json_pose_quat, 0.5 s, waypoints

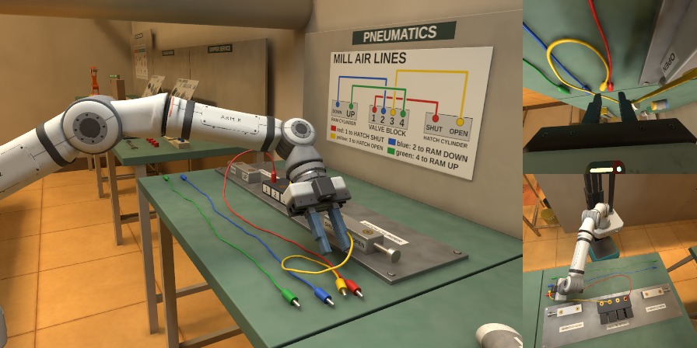R 610 -551 58, -23 -67 -71, 94 -35 3, 29. Camera 101 -917 362, 65 71 -27, 74 -67 1
{"arm": {"position": [0.610, -0.551, 0.058], "rotation": [0.228, 0.764, 0.521, -0.305], "gripper": 0.029}}

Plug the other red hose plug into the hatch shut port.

{"arm": {"position": [0.609, -0.553, 0.052], "rotation": [0.221, 0.759, 0.528, -0.311]}}
